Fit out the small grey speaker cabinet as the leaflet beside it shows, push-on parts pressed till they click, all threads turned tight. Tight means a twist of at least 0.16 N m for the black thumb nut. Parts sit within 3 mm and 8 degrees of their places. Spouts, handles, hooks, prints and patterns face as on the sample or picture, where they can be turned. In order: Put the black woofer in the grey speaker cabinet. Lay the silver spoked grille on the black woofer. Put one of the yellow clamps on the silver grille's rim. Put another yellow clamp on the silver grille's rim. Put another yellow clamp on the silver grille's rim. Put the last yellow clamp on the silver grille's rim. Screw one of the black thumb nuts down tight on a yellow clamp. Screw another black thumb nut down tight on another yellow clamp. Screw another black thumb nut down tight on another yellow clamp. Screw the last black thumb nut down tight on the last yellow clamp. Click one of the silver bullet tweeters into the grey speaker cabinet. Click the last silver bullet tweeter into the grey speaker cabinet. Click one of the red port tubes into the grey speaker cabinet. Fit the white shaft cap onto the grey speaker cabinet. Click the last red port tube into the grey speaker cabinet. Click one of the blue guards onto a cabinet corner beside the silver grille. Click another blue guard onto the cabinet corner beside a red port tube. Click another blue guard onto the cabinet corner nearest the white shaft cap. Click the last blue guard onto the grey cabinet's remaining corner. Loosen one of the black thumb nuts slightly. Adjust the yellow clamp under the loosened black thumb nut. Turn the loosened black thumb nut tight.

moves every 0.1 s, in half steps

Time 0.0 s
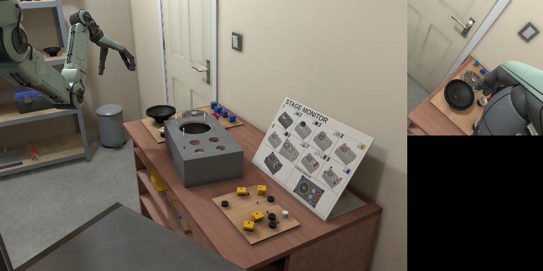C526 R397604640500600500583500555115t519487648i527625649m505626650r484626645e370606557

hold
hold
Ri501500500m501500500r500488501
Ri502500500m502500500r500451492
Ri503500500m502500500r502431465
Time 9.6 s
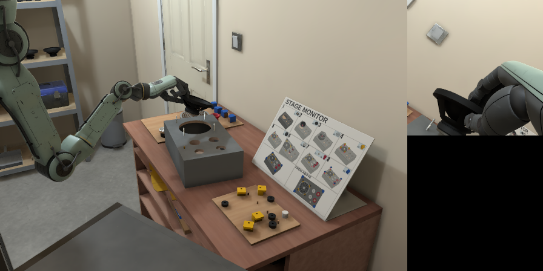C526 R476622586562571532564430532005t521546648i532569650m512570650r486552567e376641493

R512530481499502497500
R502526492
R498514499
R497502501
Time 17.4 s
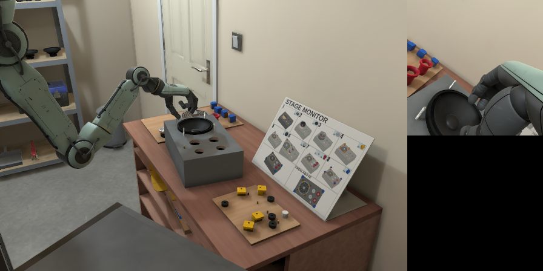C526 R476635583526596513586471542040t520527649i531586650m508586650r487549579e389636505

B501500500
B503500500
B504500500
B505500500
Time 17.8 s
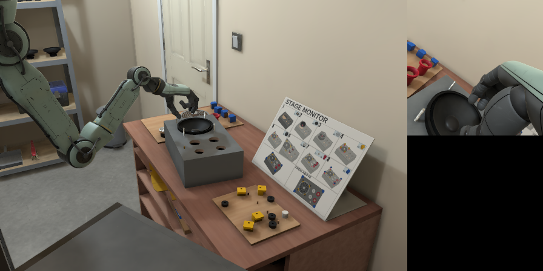C526 R477635584526596513586471542040t520527649i531586650m508586650r487549579e390636506

B506500500
B507500500
B508500500
B509500500
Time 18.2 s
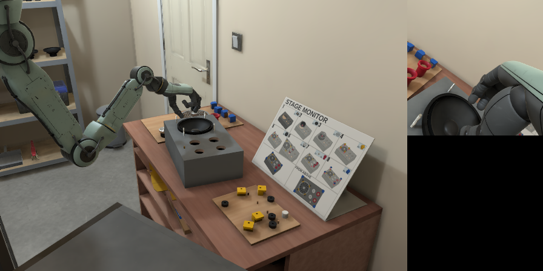C526 R480635586526596513586471542040t520527649i531586650m508586650r487549579e393636508

B510500500
B510500500
B510500500
B510500500
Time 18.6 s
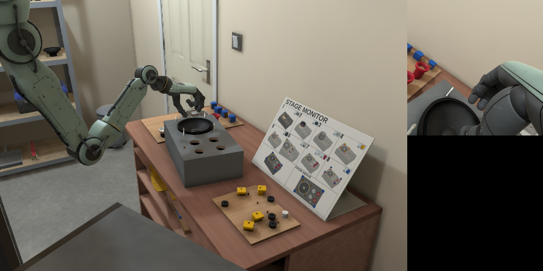C526 R484635588526596513586471542040t520527649i531586650m508586650r487549579e396636510

B511500500
B510500500
B510500500
B509500500
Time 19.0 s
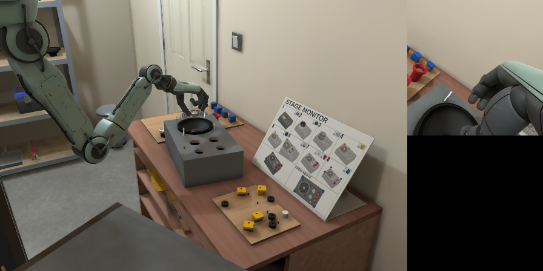C526 R488635591526596513586471542040t520527649i531586650m508586650r487549579e400636513

B508500500
B507500500
B506500500
B505500500
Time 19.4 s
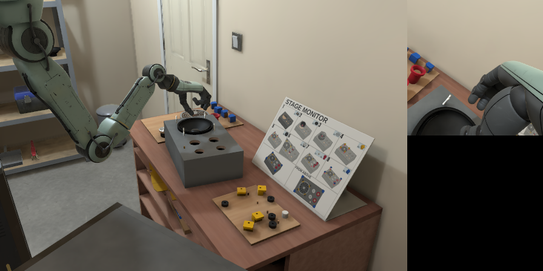C526 R490635592526596513586471542040t520527649i531586650m508586650r487549579e403636514

B504500500
hold
B501500500
hold
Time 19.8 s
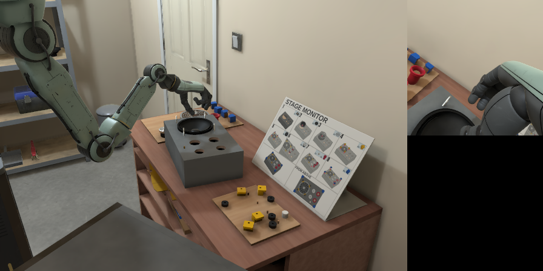C526 R491635593526596513586471542040t520527649i531586650m508586650r487549579e404636515

hold
B501500500
hold
B502500500
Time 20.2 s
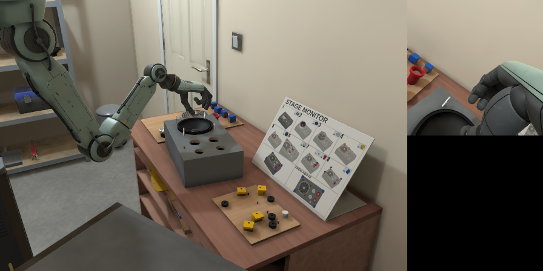C526 R491635593526596513586471542040t520527649i531586650m508586650r487549579e404636515

hold
B502500500
B503500500
B503500500
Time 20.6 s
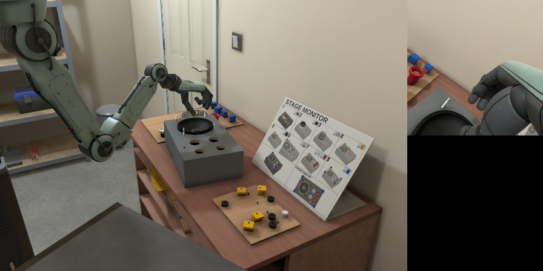C526 R492635594526596513586471542040t520527649i531586650m508586650r487549579e405636516

B503500500
B503500500
B504500500
B504500500
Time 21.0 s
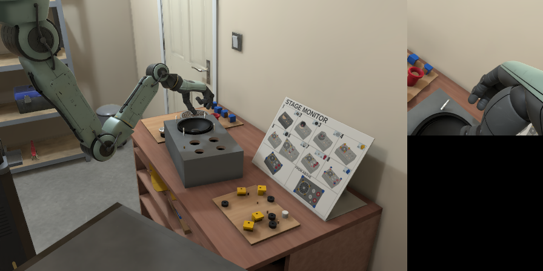C526 R493635594526596513586471542040t520527649i531586650m508586650r487549579e406636516

B504500500
B504500500
B505500500
B505500500
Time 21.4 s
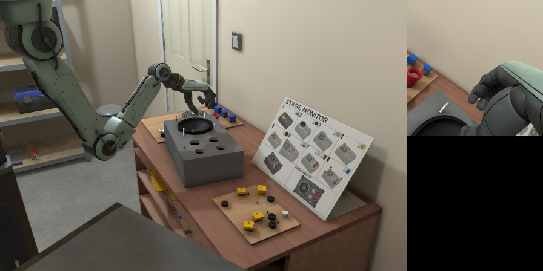C526 R495635596526596513586471542040t520527649i531586650m508586650r487549579e408636518

B505500500
B505500500
B505500500
B498500500
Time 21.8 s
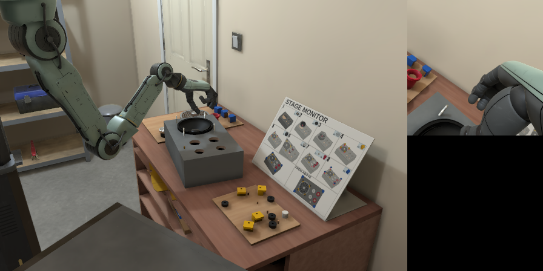C526 R497635597526596513586471542040t520527649i531586650m508586650r487549579e409636519

hold
hold
hold
hold
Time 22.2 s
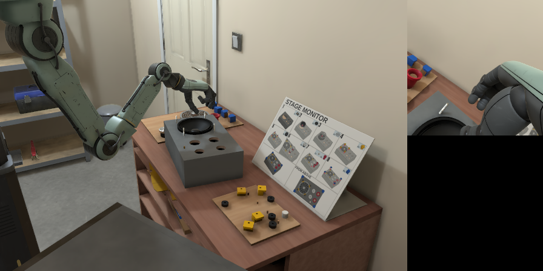C526 R495635596526596513586471542040t520527649i531586650m508586650r487549579e409636518

hold
hold
hold
hold
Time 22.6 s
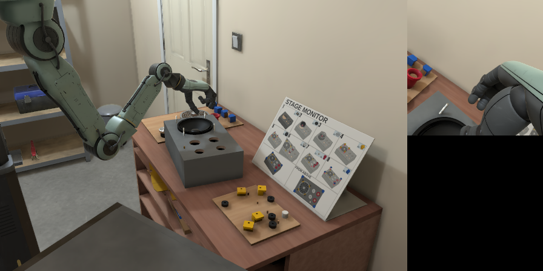C526 R496635596526596513586471542040t520527649i531586650m508586650r487549579e409636518

hold
hold
hold
hold
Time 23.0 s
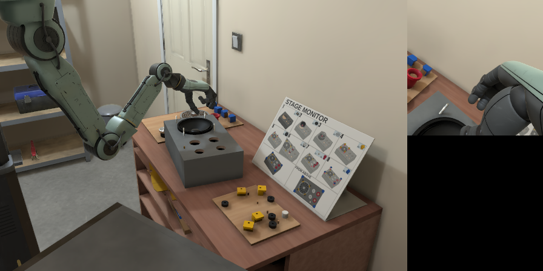C526 R496635596526596513586471542040t520527649i531586650m508586650r487549579e409636518

hold
hold
hold
B498500500
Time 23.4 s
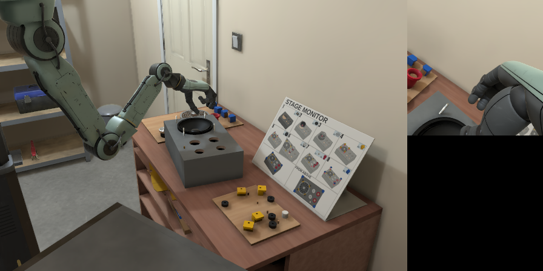C526 R496635596526596513586471542040t520527649i531586650m508586650r487549579e409636518

B495500500
B494500500
B496500500
R500494504 B502500500
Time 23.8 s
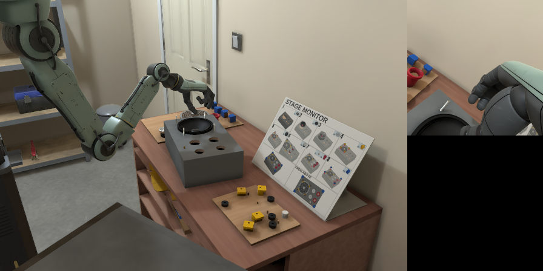C526 R494634595526596513586471542040t520527649i531586650m508586650r487549579e407636517

R501484514499498502500
R502474532498496503500t500497500i500503500m500503500
R496462552497492505500t500495500i500504500m500504500
R488454570497490505500t500496500i500504500
